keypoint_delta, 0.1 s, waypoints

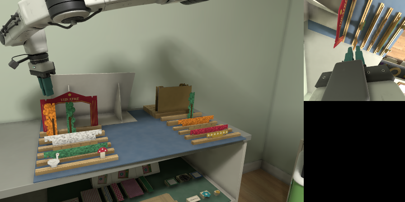R -409 203 841, 9 99 14, 83 0 -56, 12. Base. Camera 427, 1 26 97, 100 -3 0

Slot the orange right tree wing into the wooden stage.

R497510503513501499502501487 B500500500
